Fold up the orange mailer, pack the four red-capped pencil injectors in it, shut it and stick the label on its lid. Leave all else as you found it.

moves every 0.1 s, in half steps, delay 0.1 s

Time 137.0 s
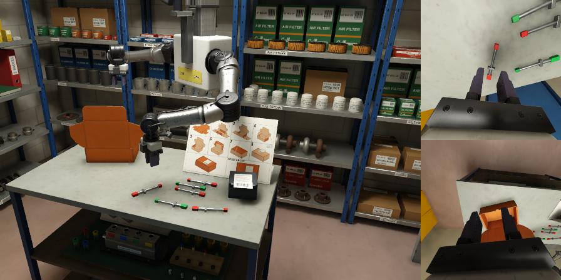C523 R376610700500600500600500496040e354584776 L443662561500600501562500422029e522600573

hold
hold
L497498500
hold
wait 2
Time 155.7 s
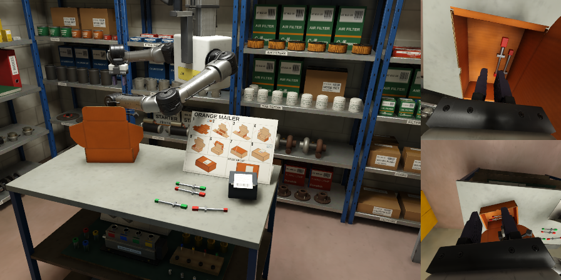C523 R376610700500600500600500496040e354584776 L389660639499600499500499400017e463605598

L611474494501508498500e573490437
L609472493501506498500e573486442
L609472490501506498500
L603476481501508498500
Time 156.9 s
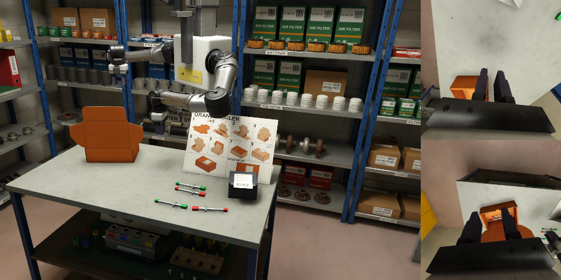C523 R376610700500600500600500496040e354584776 L445649614500600500485500401017e515595572

L568500411500508500500
L566500410500506500500
L566500410500506500500
L566500410500508500500
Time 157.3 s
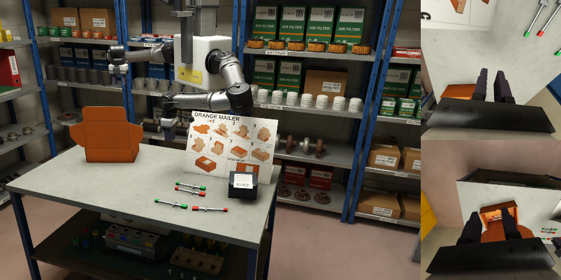C523 R376610700500600500600500496040e354584776 L459649595500600500480500402017e536589571

L566500410500508500500
L566500410498506499500
L566500410498506499500
L565502411500508500500
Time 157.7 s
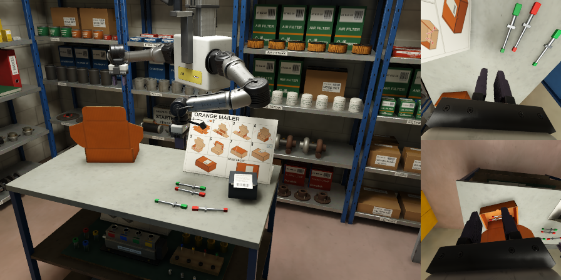C523 R376610700500600500600500496040e354584776 L475649574500600500474500403017e556584576

L564504413500508500500
L559510419500506500500
L552522429498506499500
L535552452498508499500e502504501
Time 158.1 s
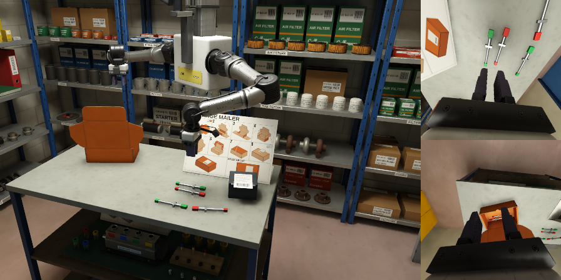C523 R376610700500600500600500496040e354584776 L487650558500600501469501405017e563582578

L519572474500508500500e488514496
L506552492e488512496
L501520498
hold
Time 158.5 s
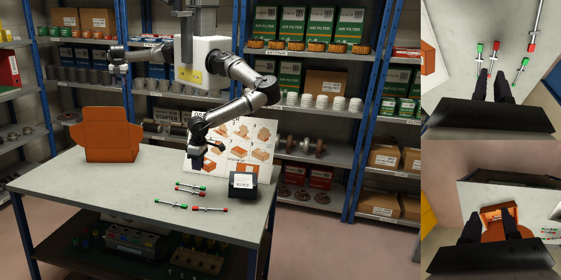C523 R376610700500600500600500496040e354584776 L492661551500600501465501406017e562584578

hold
L472534507500500500511
L445568514500502500500
L431586516
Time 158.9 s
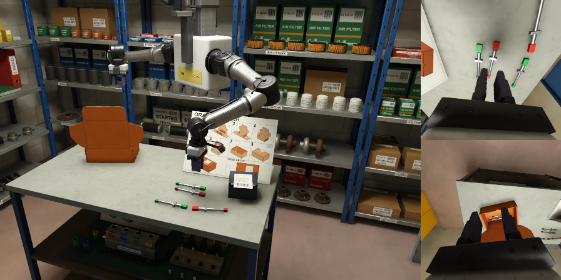C523 R376610700500600500600500496040e354584776 L490664551500600500465500406017e560585577

L439584515497502500500
L463586510
L482582504
L494558501500500500500
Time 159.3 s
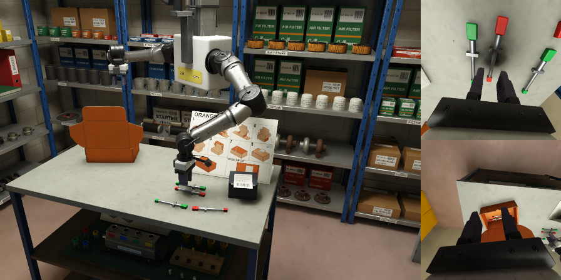C523 R376610700500600500600500496040e354584776 L478682554500600500464500407028e546596575

L499530502e486510499
L500510500
L501502498
hold
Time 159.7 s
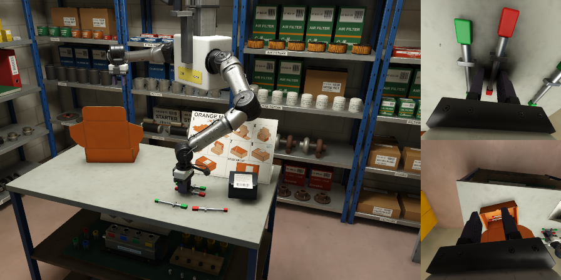C523 R376610700500600500600500496040e354584776 L477691554500600500463500407028e542599575

hold
L500500500500500500479
hold
hold
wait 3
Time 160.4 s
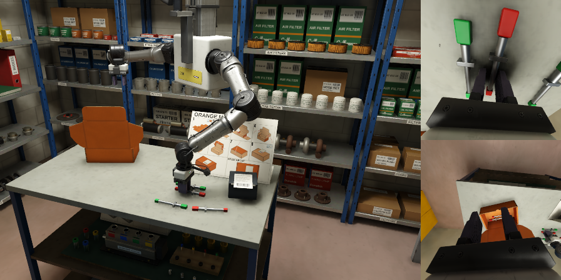C523 R376610700500600500600500496040e354584776 L477691554500600500464500407017e542599575

hold
hold
L500476500500500500497
L500432500
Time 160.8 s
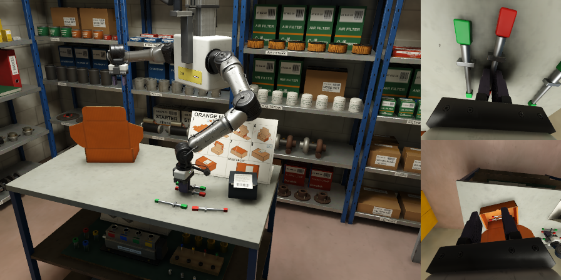C523 R376610700500600500600500496040e354584776 L477690554500600500463500407009e542599575

L500400503
L501396516
L498404536500498500500
L497416558500494500500
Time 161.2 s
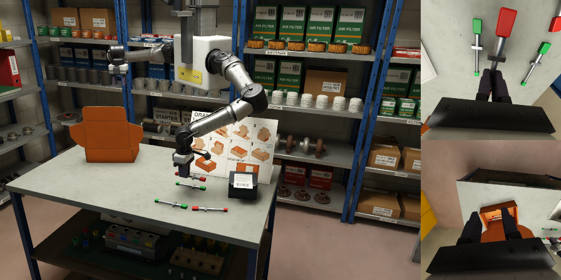C523 R376610700500600500600500496040e354584776 L477671557500600500464499407009e549592575

L497424572500494500500
L497430582500494500500
L496432586500492500500e512476501
L496432586500492500500
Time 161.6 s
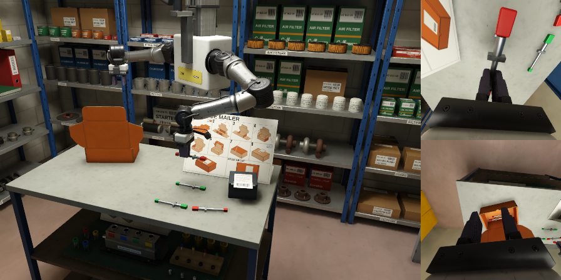C523 R376610700500600500600500496040e354584776 L477654572499600499468498405009e555586576

L492434586500492500500
L483442584501494498500
L467454582501494498500
L455466579498492499500
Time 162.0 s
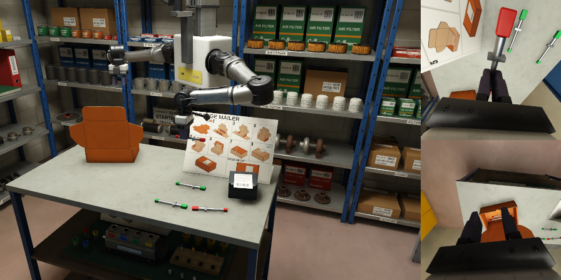C523 R376610700500600500600500496040e354584776 L474641590500600498473498404009e555582575

L440476578498492499500
L430486575500494500500e393516481
L420494573500494500500e383516484
L416498570500492500500e376520493
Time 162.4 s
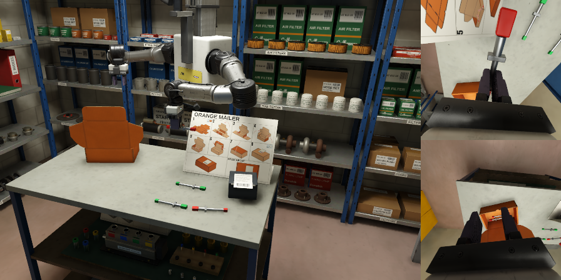C523 R376610700500600500600500496040e354584776 L459637608500600497479497402009e531586570

L415500569500492500500e374520502
L414500571499494502500
L414500571499494502500
L414500571499492502500
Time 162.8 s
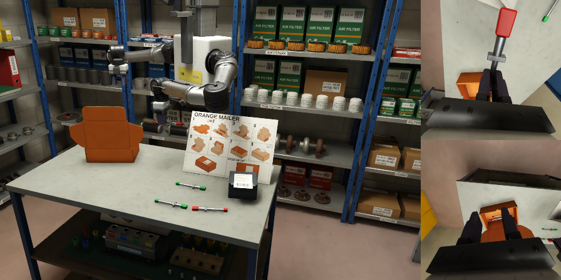C523 R376610700500600500600500496040e354585776 L443637621500600496484496401009e510589571

L415500569500492500500
L414500566500494500500
L413506561499494502500
L415516549497494500500
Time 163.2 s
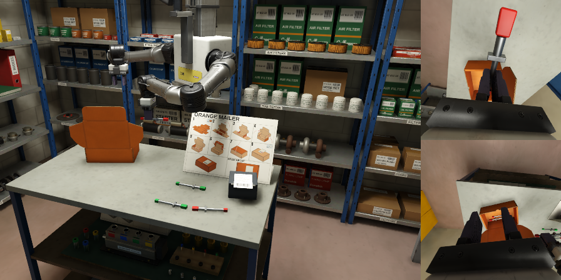C523 R376610700500600500600500496040e354585776 L425637635500600496489496401009e486593579

L414528533497492500500e425512549
L411538519499492502500e437510546
L412548505499494502500
L413556493499494502500
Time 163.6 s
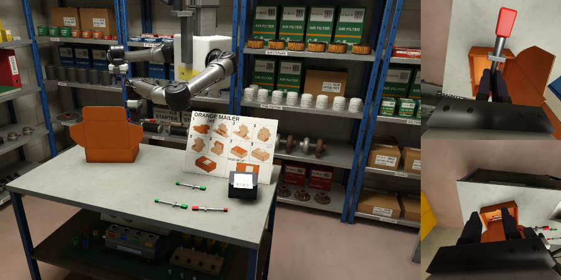C523 R376610700500600500600500496040e354584776 L404645642500600494495494400009e466596592

L412562485499492502500
L410564484499492502500
L413566483499494502500
L419568483499494502500
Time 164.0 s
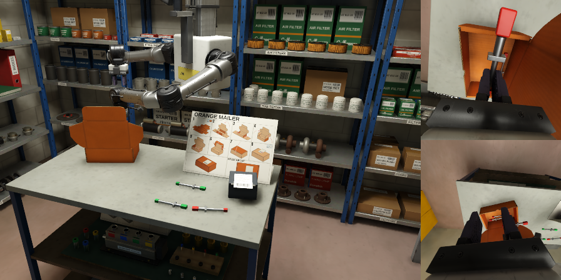C523 R376610700500600500600500496040e354584776 L387656640501600494500494400009e459600600

L437574484
L463584490499498502500
L483594493
L496600495e495540541
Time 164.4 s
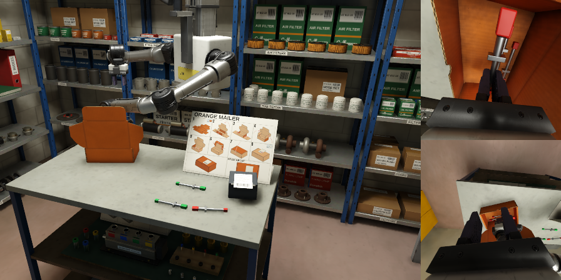C523 R376610700500600500600500496040e354584776 L376673638500600493503493400009e451607613

L501588496e497534535
L501560496
L502532497
L501512498
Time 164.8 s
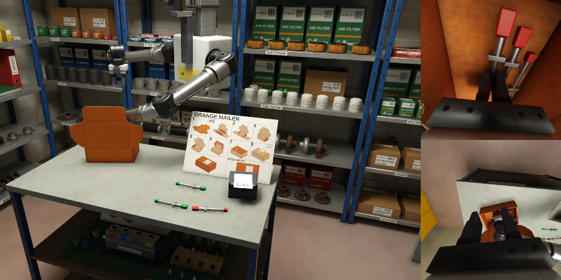C523 R376610700500600500600500496040e354584776 L376689638500600493503493400009e450614621

hold
hold
hold
L501500498500500500508
hold
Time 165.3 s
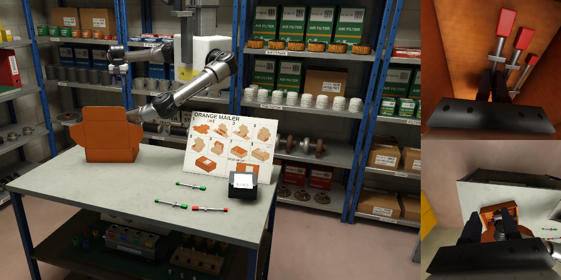C523 R376610700500600500600500496040e354584776 L376689638500600493503493400009e450615622

hold
hold
L499478502501500498500
L499440504506500499500
